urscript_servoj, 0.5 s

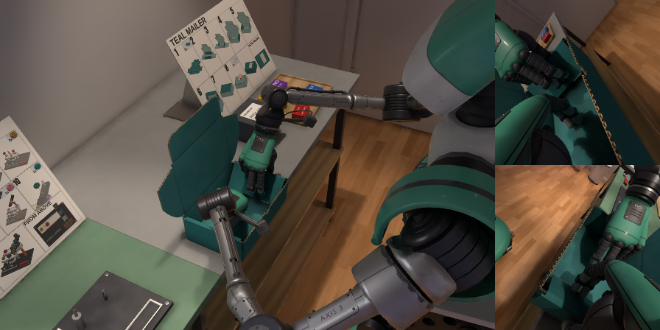R joints 50 36 -43 96 75 -83 -49, 486 -114 788, 0 -13 -99, 2 99 -13, 39, tips 15 22 124, 24 77 125, 6 76 125, -10 40 63, -21 40 57. L joints 52 36 -58 98 70 -56 -48, 508 31 758, 25 -3 -97, -4 100 -4, 58, tips 13 -11 124, 23 -83 125, 6 -85 125, -10 -40 64, -21 -39 58. Torso joints 203. Base. Camera 84 734 1635, 36 -68 -64, -89 -46 -1
servoj([0.8697, 0.6320, -0.7574, 1.6703, 1.3004, -1.4524, -0.8540]) # right
rq_move(150) # right
set_thumb([0.015, 0.022, 0.124]) # right
set_index([0.024, 0.077, 0.125]) # right
set_middle([0.006, 0.076, 0.125]) # right
set_ring([-0.010, 0.040, 0.063]) # right
set_little([-0.021, 0.040, 0.057]) # right
servoj([0.9048, 0.6311, -1.0047, 1.7022, 1.2239, -0.9729, -0.8356]) # left
rq_move(100) # left
set_thumb([0.013, -0.011, 0.124]) # left
set_index([0.023, -0.083, 0.125]) # left
set_middle([0.006, -0.085, 0.125]) # left
set_ring([-0.010, -0.040, 0.064]) # left
set_little([-0.021, -0.039, 0.058]) # left
set_torso([0.203])
set_base([0.000, 0.000, 0.0000])

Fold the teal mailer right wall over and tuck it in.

servoj([0.9280, 0.5941, -0.8404, 1.6466, 1.1924, -1.5193, -0.7925]) # right
rq_move(152) # right
set_thumb([0.015, 0.023, 0.124]) # right
servoj([0.8985, 0.6211, -1.0176, 1.6717, 1.2148, -0.9679, -0.8504]) # left
rq_move(95) # left
set_thumb([0.015, -0.009, 0.124]) # left
set_index([0.024, -0.084, 0.125]) # left
set_little([-0.021, -0.040, 0.058]) # left
set_base([0.000, 0.000, 0.0004])
